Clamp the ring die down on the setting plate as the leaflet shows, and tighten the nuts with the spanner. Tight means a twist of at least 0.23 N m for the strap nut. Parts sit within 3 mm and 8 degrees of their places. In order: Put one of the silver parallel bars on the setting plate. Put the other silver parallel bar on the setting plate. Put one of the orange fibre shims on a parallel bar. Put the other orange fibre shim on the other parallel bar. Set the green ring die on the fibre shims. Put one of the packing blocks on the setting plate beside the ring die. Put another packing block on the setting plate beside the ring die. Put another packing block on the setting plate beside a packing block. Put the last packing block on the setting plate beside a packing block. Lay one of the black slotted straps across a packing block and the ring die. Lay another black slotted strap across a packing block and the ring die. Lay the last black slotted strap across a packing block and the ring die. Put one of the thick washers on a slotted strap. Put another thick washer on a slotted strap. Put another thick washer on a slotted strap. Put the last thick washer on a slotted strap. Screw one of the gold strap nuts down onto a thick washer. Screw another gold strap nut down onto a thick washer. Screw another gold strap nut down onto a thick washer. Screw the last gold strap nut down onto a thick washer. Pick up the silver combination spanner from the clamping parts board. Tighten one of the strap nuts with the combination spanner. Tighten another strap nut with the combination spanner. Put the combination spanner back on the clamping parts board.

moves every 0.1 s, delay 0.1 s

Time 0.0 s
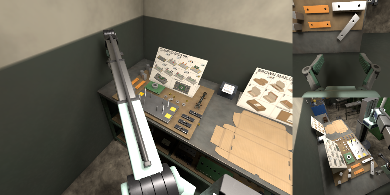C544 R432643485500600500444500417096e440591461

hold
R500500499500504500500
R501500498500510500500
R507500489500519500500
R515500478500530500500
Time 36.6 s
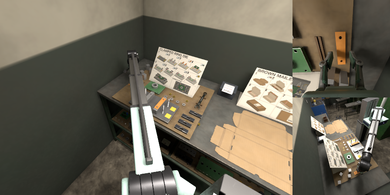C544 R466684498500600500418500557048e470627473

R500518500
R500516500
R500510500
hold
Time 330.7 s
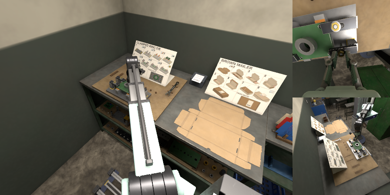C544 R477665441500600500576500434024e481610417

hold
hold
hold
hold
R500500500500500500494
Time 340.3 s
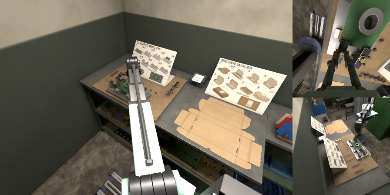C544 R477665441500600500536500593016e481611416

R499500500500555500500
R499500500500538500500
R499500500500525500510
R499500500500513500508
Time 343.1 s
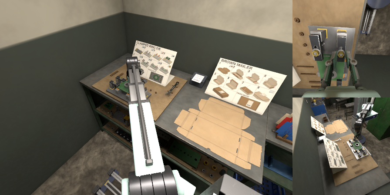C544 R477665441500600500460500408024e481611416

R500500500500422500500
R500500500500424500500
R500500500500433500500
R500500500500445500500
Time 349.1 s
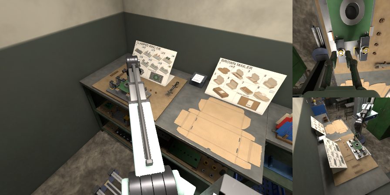C544 R478663441501600500563500578026e481610417

R550495522500467500500
R560503526500467500500
R564509529500468500500
R566512529500466500500
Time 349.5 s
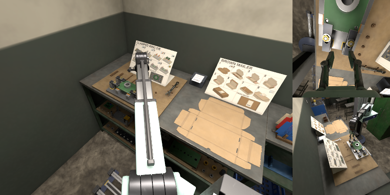C544 R494662448500600500531500595042e493607422

R566513529500465500500
R566513529500464500500
R566513529500463500500
R566513529500463500500
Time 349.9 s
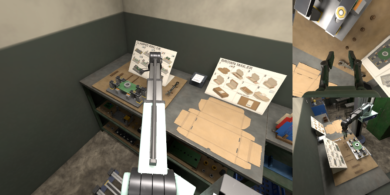C544 R516666458500600500491500600042e512611432

R566513529500465500500
R566514529500467500500
R565516529500467500500
R562519527500467500500
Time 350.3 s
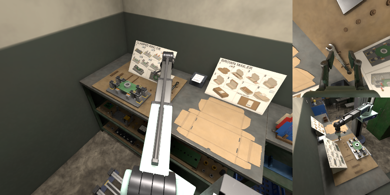C544 R539670467499600499453500588042e532614442

R550521522501468500500
R536522516501470499500
R520520509501478499500
R510516504500486499500
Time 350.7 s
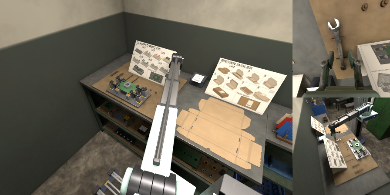C544 R554677474499600500425500566042e548620450

R503510501
hold
R500501500
hold
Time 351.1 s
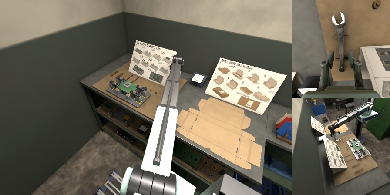C544 R556681475500600500419500559042e550624451

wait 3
R500505501
R500511501
R500518501
R500520501
R500518500501501500500
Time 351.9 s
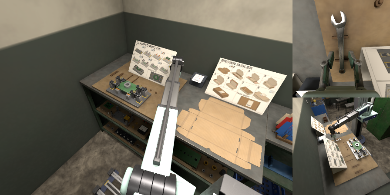C544 R556683475500600500419500559042e550626451

R500513500
hold
R500503500500500500500
hold
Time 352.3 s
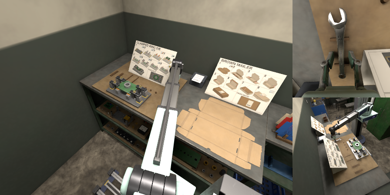C544 R556688475500600500420500560042e550631451

R500500500500500500466
hold
hold
hold
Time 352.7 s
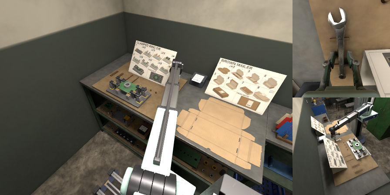C544 R556689475500600500420500560025e550631451

hold
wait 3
R499491499500499500500
R495482497500497500500
R482470490500495500500
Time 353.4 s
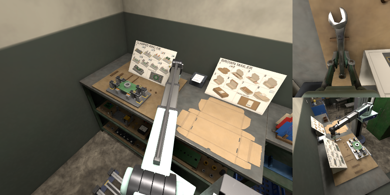C544 R556688475500600500420500560017e550630451

R469462482500494500500
R458458476500493500500
R454458473500492500500
R451459474499491500500
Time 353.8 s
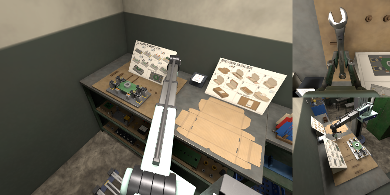C544 R548677471500600501416500554017e542621446

R449461476499490500500
R445465483500490501500
R442469493500489501500
R441478509500489501500
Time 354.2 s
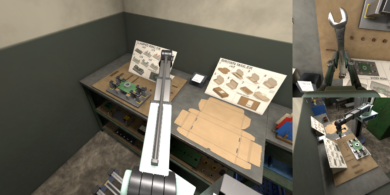C544 R531664463500600500411500545017e527609438

R441487523500489500500
R445497536500489500500
R448504543500490500500
R452508547500491500500
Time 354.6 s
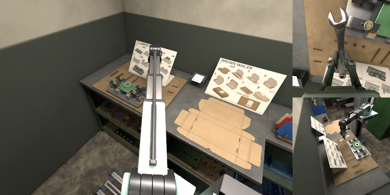C544 R511658468500600500406500533017e510604443

R455511547500492500500
R460513540500492501500
R468515529500492501500
R480515513
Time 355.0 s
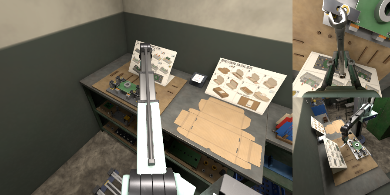C544 R496662484500600500403500523017e497607459

R490512501
R497507496
hold
hold
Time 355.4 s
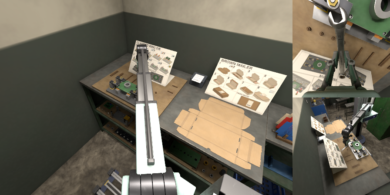C544 R491666487499600500402500519017e493611462

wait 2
R500500499
R500501497500499499500
R501501494
R501500493
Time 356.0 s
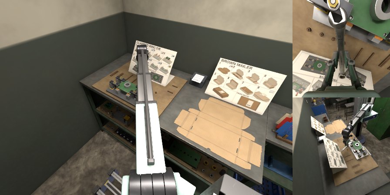C544 R491667486500600500402500519017e493611461

R501500492
R501499492
R501500491
R501499491
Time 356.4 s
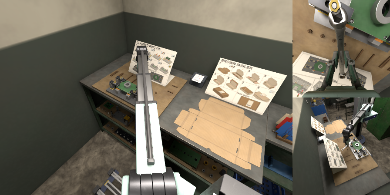C544 R491667484500600500402500519017e493612459

R501499492
R501499493
R501499493
R501500494
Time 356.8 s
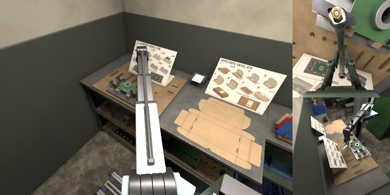C544 R492667481500600500402500518017e493611456

hold
hold
R501500499500501500500
R505500498500505500500
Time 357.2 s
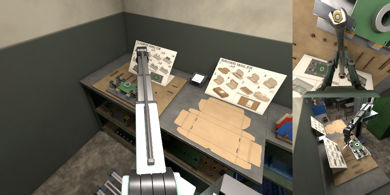C544 R492667480500600500402500519017e493612455

R509500497500511500500
R514499496500517500500
R517499494500521500500
R519499492500524500500
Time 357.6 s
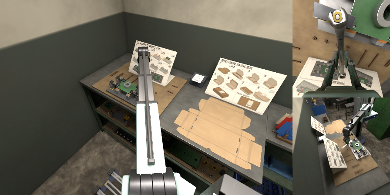C544 R495667479500600500405500531017e495612454

R519500491500525500500
R519500489500525500500
R518500488500525500500
R516500487499524500500
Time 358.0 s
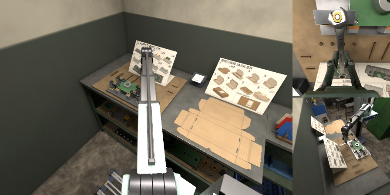C544 R501667476500600501418500557017e500612451

R514500488499521500500
R510500490499517500500
R507499492500512500500
R504499494500507500500
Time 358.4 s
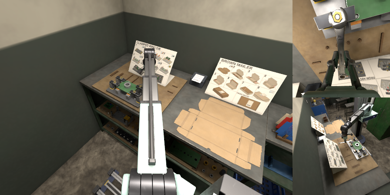C544 R505667473500600500433500574017e504612448

hold
R501500498
hold
hold
hold
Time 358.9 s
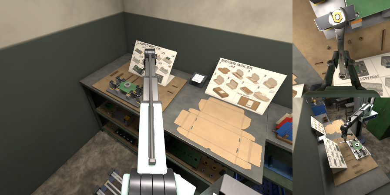C544 R506667472500600500436500577017e505612447

R502499497500504500500
R504499495500507500500
R505499493500510500500
R505500492500510500500
R505500492500511500500
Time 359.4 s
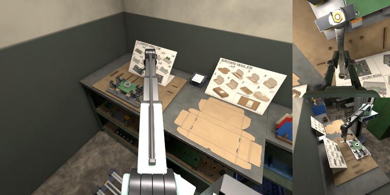C544 R507667471501600501441500581017e506612446

R505500492500511500500
R505500491500511500500
R504500492500510500500
R503500494499508500500
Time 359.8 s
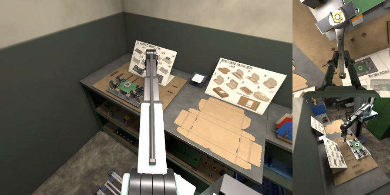C544 R508667469501600501451500587017e507612444

hold
hold
R500500498500501501500
hold
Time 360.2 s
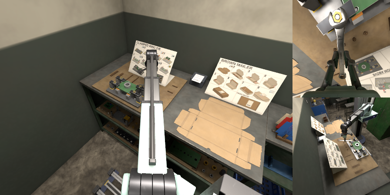C544 R509667468501600500456500590017e508612443

hold
hold
R499500500500498500500
R499500503500495500500
R503500508
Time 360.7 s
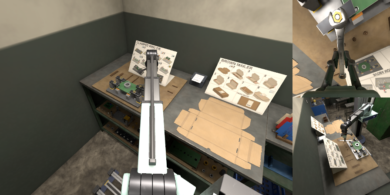C544 R509667468500600500456500590017e508612442

R509499513500496500500
R514495516500495500500
R511490517500492500500
R490488512500484500500
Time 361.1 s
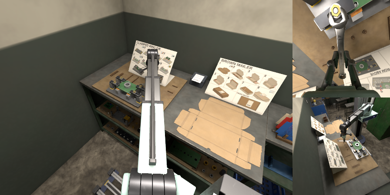C544 R511666471500600500452500588017e510611446

R465488507500476500500
R445490503500470500500
R436491501500466500500
R433492501500463500500
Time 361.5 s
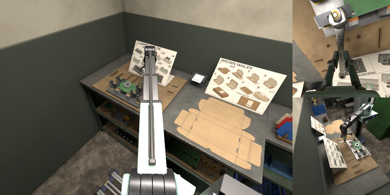C544 R503663474500600500432500574017e503608449

R432494502500462500500
R431496504500462500500
R431497506500463500500
R431499509499465501500
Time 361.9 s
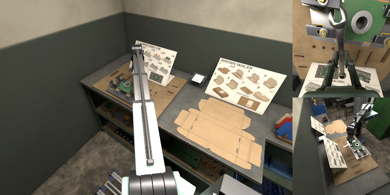C544 R481661475501600500408501539017e483606450

R432500510499467501500
R432501511500469500500
R432502512500470500500
R431502512500470500500
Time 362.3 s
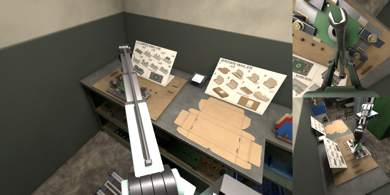C544 R458661479500600500400500500017e463606454

R432503513500469501500
R432503514500468501500
R433503514500468500500
R433504514500469500500
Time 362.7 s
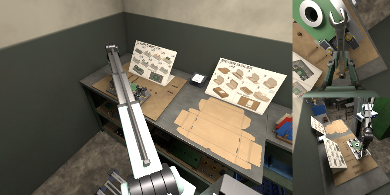C544 R435662483500600500406500465017e443607459

R436506512500470500500
R451507508500472501500
R470509504500475501500
R488509500500482501500
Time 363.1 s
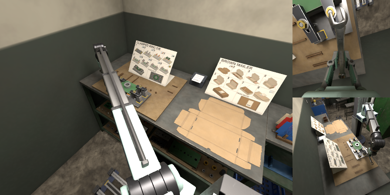C544 R415664488501600500424501435017e424608465

R500509498
R504506498
hold
hold
